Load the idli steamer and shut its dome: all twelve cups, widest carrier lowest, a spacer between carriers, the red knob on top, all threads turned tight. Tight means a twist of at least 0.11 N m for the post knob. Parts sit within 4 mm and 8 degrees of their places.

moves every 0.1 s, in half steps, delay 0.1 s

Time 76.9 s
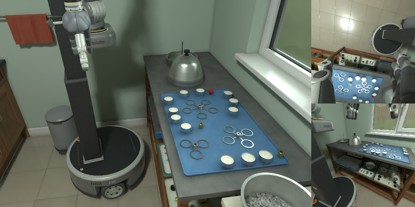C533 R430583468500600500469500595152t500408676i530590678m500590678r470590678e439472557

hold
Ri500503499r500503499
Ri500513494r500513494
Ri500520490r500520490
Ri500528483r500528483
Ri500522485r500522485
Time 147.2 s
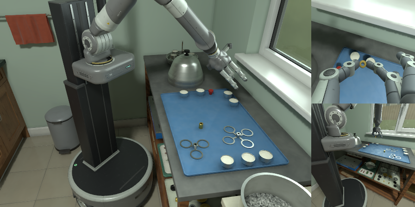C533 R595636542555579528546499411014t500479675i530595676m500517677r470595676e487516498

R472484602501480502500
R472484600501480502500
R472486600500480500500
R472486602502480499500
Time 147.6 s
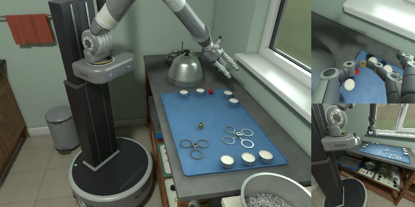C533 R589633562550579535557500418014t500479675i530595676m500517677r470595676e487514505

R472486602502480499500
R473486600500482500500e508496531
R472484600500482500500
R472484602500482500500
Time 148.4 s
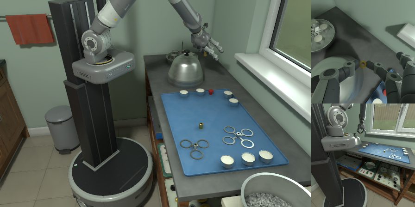C533 R576627607539579548578499437014t500479675i530595676m500517677r470595676e491512522

R472488600500484500500
R470486603500484500500
R472486602500484500500
R472488600500486500500
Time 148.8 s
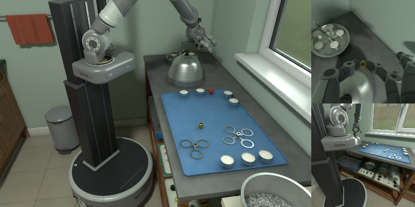C533 R569624633532579552586499448014t500479675i530595676m500517677r470595676e493514534

R472490602502488499500
R470490603502488499500
R472488600500488500500e510518554
R470488603500488500500
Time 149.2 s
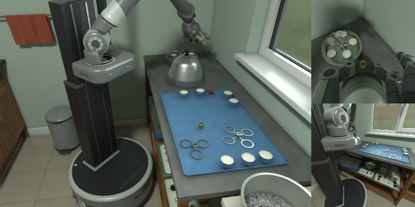C533 R563622653528579555589500455014t500479675i530595676m500517677r470595676e494517546

R470492603500492500500
R469494604502496499500
R468498602
R471502599
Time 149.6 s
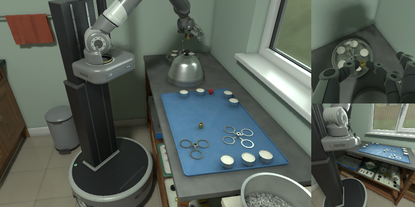C533 R556621679525579556591500459014t500479675i530595676m500517677r470595676e493521562

R473510587
R476518573
R485522546
R493522522
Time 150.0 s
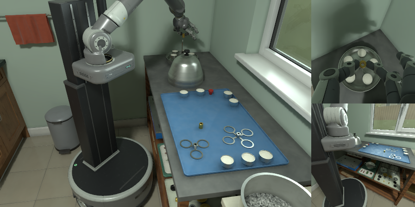C533 R551625692525579556591500459014t500479675i530595676m500517677r470595676e491526575

R498514505
hold
hold
hold
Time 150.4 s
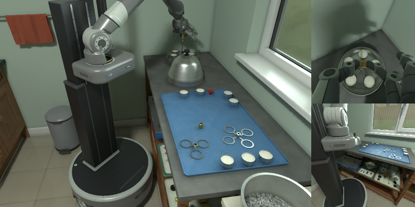C533 R551627693525579556591500459014t500479675i530595676m500517677r470595676e491527577

hold
R500504500
R498510501
R498516501
R497516499
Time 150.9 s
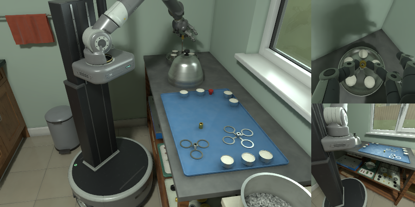C533 R551629693525578557591500459014t500479675i530595676m500517677r470595676e491528577

R499518498
R499522498
R500538500
R500556500
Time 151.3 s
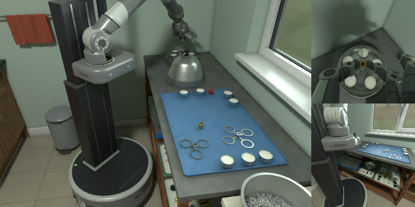C533 R551635693525579557591500459014t500479675i530595676m500517677r470595676e492531579

R500566500
R499566498
R499564498
R499560498
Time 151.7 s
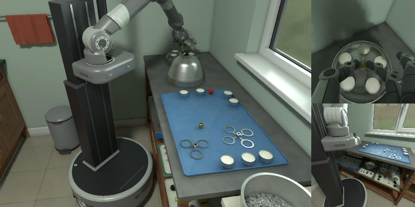C533 R551650693525579556591500459014t500479675i530595676m500517677r470595676e495538583

R500544500
R500528500
R499512498
R499508498
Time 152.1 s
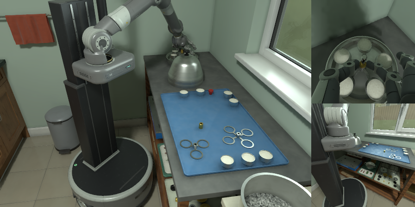C533 R551657693525579557591500459014t500479675i530595676m500517677r470595676e496542585

hold
hold
hold
hold
hold
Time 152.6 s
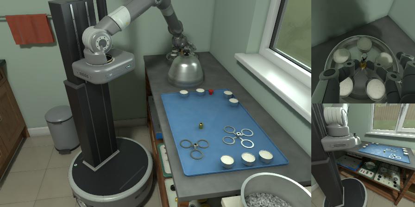C533 R551658693525578557591500459014t500479675i530595676m500517677r470595676e496542585

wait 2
Rt500505498m500493498
Rt500501500m500499500
Rt500498500m500501500
R499494498t500497500m500502500
R499486498t500496500m500503500
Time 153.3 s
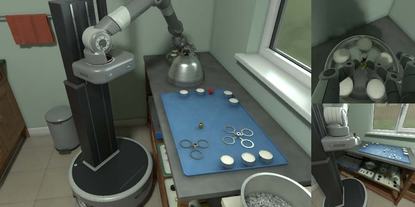C533 R551657693525578557591500459018t500478676i530595676m500519678r470595676e496542585

R499474498t500492500i500508496m500509500r500508496
R497454497t500484500i500515492m500517500r500515492
R494434489t500477500i500522487m500523500r500522487
R485424467t500480500m500520500e486440456
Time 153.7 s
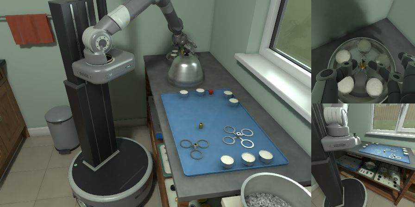C533 R551650692526578557591500459040t500467676i530605670m500531678r470605670e494536582

R476424443i500512492m500513500r500512492e482428441
R473430427i500509493r500509493e478426431
R473440418e478432425
R479450410e480442420
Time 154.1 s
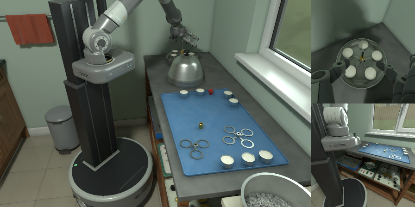C533 R546634679526578557591500459072t500451676i530622659m500547678r470622659e489519568

R484456406e483450415
R489462404496502501500i500501499r500501499e482456417
R493466402495504504500e477460421
R497472401493506505500e474464426
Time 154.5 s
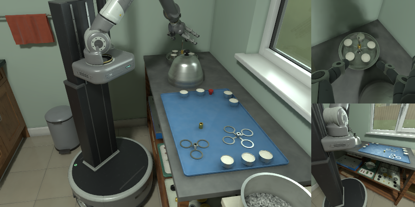C533 R543624658527579555590499457073t500451676i530624657m500547678r470624657e484509550

R502474399493508505500e472470431
R508478397491510505500
R512482397491512505500
R518486399492512507500
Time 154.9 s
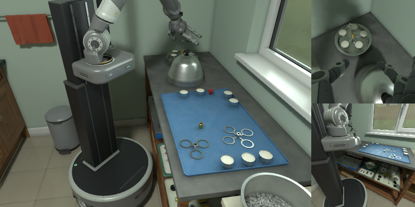C533 R544619636528582549587499451073t500451676i530625657m500547678r470625657e476502537

R524490399490512508500
R528494400490512508500
R531496401489514506500
R534500402490514508500
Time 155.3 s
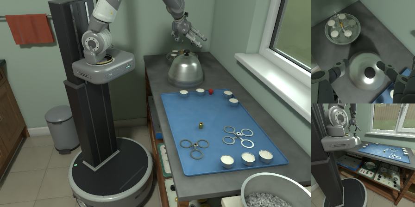C533 R549617614529587541582500443073t500451676i530625657m500547678r470625657e471499528

R536502403490514508500
R543506405490516508500e505504474
R545508408490516508500e512508476
R546512408490514508500e517510483
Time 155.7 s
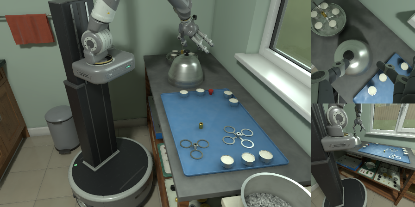C533 R558617593528591532575500434073t500451676i530625657m500547678r470625657e472500522

R549514409490514508500
R553518414492514507500
R556522415492514507500
R556524417492516507500
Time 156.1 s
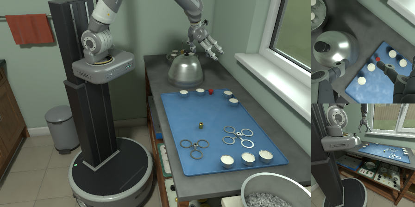C533 R569621573525594523568500426073t500451676i530625657m500547678r470625657e478504519

R557526419492514507500
R558532421492514507500
R560536422492514507500
R560538426492512507500
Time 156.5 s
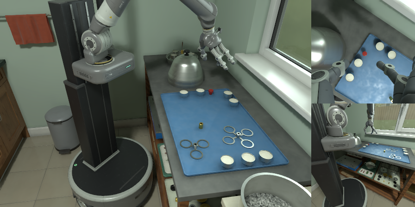C533 R582628555521597516559500419073t500451676i530625657m500547678r470625657e489512516

R561542430494510507500e555554481
R562548432496510506500e556560479
R563554434496510506500e555564486
R559560441497508503500e553568488
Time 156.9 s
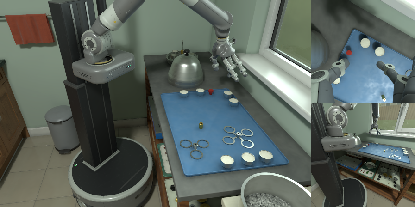C533 R598639537515598510552501415073t500451676i530625657m500547678r470625657e501525512

R555566447496506501500e549570488
R546570457
R536568470
R520556484
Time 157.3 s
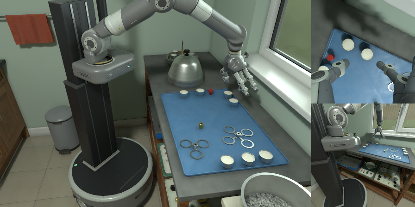C533 R607653528514599508550500413073t500451676i530625657m500547678r470625657e511541510

R509540495
R504520499
R500506500
hold
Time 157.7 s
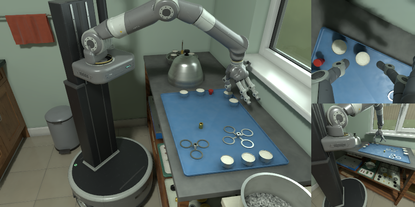C533 R609660527515599508550500413073t500451676i530625657m500547678r470625657e513544509

hold
R500522500t500504500m500496500
R501544497t500505500m500495500
R501550497t500505500m500495500
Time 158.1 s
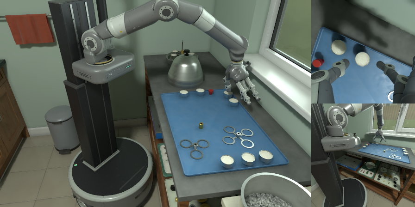C533 R609663527515599508550500413070t500452676i530625657m500546678r470625657e515547509

R502540499t500505500m500495500
R500530500t500505500m500495500
R499522498t500505500m500495500
R499510498t500505500m500495500
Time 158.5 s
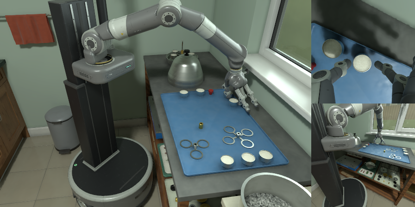C533 R610672527515599508550500413059t500457676i530625657m500540678r470625657e516551509

R500502500t500505500m500495500
Rt500505500m500495500
Rt500505500m500495500
Rt500501500m500499500
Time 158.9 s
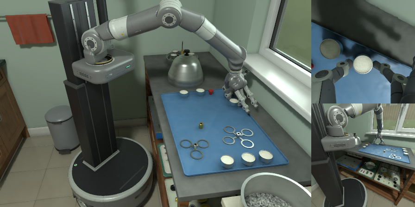C533 R610673526515599508550500413049t500462676i530625657m500535678r470625657e517552509

Rt500503499i500498502m500494498r500498502
Rt500507498i500493506m500488497r500493506
Rt500510498i500493506m500484496r500493506
R498496501i500492506r500492506
R497482499t500510498i500492506r500492506
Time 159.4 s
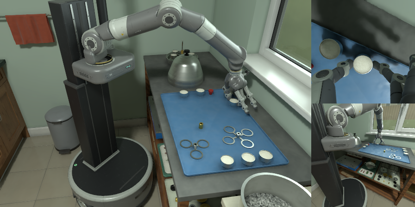C533 R609672527515599508550500413046t500463676i530616664m500533678r470616664e516551509

R495466491500502500500i500492506r500492506
R485448471500512500500i500492505r500492505
R471438451500522500500i500492505r500492505
R470440437500530500500i500492505r500492505
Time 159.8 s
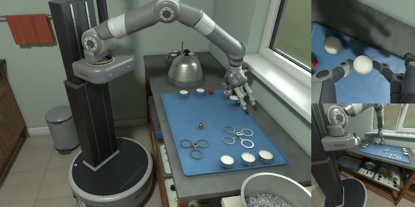C533 R606662520516598507542499409046t500463676i530607670m500533678r470607670e512542507

R472452431500534500500i500492505r500492505
R478466429500536500500i500492504r500492504
R480476429500538500500e480478480
R479484427501538502500e482486481
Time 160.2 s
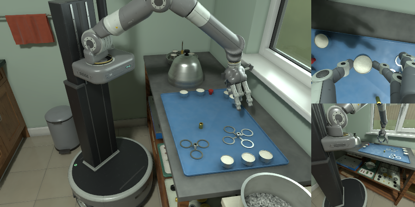C533 R601654503518598501511499401046t500463676i530598675m500533678r470598675e505533504

R480492429501536502500i500496501r500496501e486488486
R478500429500536500500
R477506427500536500500
R474514424500536500500
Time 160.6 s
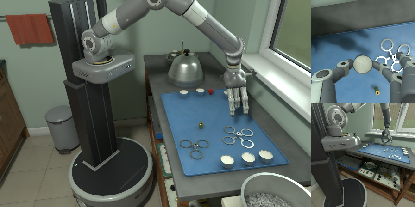C533 R596654487517598497483500401046t500463676i530594676m500533678r470594676e502531500

R474522424498534501500
R473530433498530501500
R475536445500526500500
R485534465499518498500
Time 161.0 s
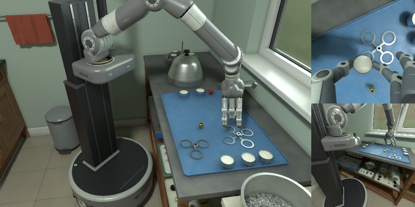C533 R591660474516599494464500407046t500463676i530594676m500533678r470594676e502533497

R494526483500510500500
R499514496500504500500
hold
hold
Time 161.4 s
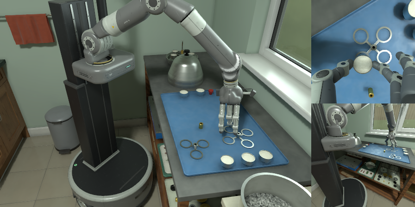C533 R590664472516598493459500409046t500463676i530594676m500533678r470594676e503535496

hold
R500518500
R500534500
R500536500
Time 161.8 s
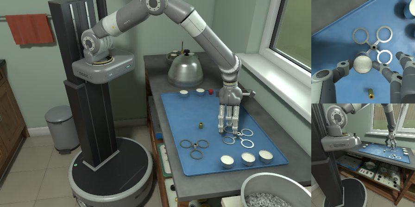C533 R590669472516599493459500409046t500463676i530594676m500533678r470594676e505537496

R500526500
R498516501
R500508500
R500502500
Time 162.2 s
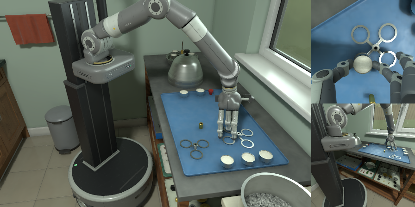C533 R590672472516598493460500409046t500463676i530594676m500533678r470594676e506540496

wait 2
R500500500t500505499m500493498
Rt500499500m500499500
R500498500t500498500m500501500
R500494500t500497500m500502500
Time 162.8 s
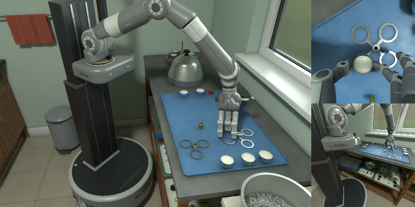C533 R590672472516598493459500409049t500462676i530594676m500534678r470594676e506540496

R500486500t500497500m500504500
R499476498t500492500i500509496m500509500r500509496
R500462487t500490500i500519490m500512500r500519490
R499454470
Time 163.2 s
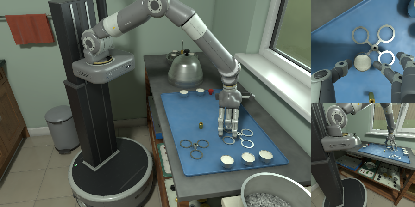C533 R590666470516598493460500409067t500454676i530606670m500544678r470606670e504537496

R500456442i500516489r500516489e481494471
R501466418500502500500i500513490r500513490e484510459
R503474405500506500500i500511492r500511492e490520457
R505478406500508500500
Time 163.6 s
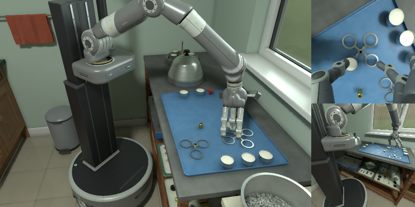C533 R591658452516598492457500410073t500451676i530623658m500547678r470623658e501538489

R507480405500508500500i500503497r500503497
R507484405500508500500
R508492403500508500500i500501499r500501499
R510498407500506500500i500503497r500503497
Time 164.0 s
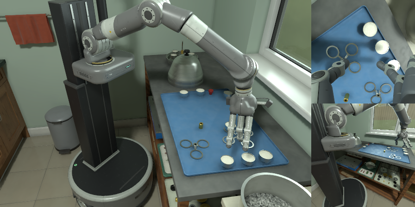C533 R592655433515599492452500412073t500451676i530620661m500547678r470620661e502547481

R508510420500504500500i500503497r500503497
R503518435497504499500i500505496r500505496
R500520460
R501518480i500505496r500505496
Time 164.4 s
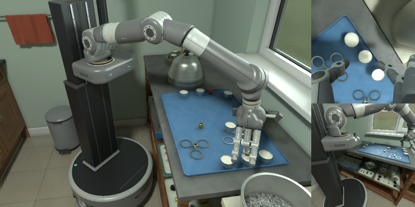C533 R593659419515599491450500414073t500451676i530623659m500547678r470623659e503560475

Ri500503497r500503497
R500504500i500501499r500501499
hold
hold
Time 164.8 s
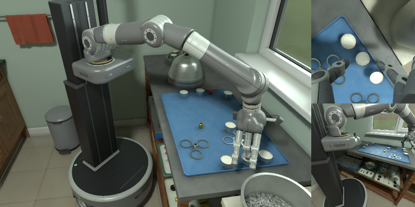C533 R593660419515598491450500414073t500451676i530625657m500547678r470625657e504561475

R501522497t500504500m500496500
R500544496t500505500m500495500
R499550498t500505500m500495500
R499540498t500505500m500495500
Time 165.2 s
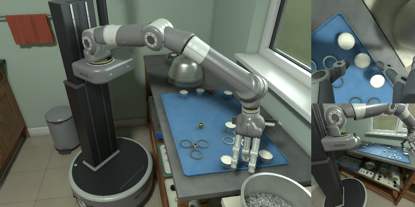C533 R593668418515598491450500414066t500454676i530625657m500543678r470625657e504566474

R500530500t500505500m500495500
R500524500t500505500m500495500
R500512500t500505500m500495500
R500502500t500505500m500495500
